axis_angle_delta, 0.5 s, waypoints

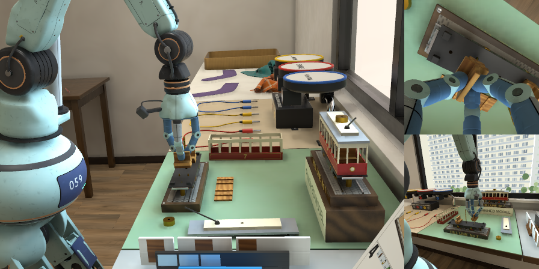R 370 -16 118, 0 0 -100, -12 99 0, 2, tips 0 -13 147, 5 4 146, -6 4 146. Base. Camera 654 -997 478, -22 93 -30, 98 21 -6

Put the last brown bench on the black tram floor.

position: -0.1 0.6 -1.1; rotation: -0.84 0.25 0.48 0.8; gripper: 0.0; thumb: 0.0 1.0 -0.5; index: -1.0 -0.8 -0.7; middle: 0.9 -0.6 -0.6
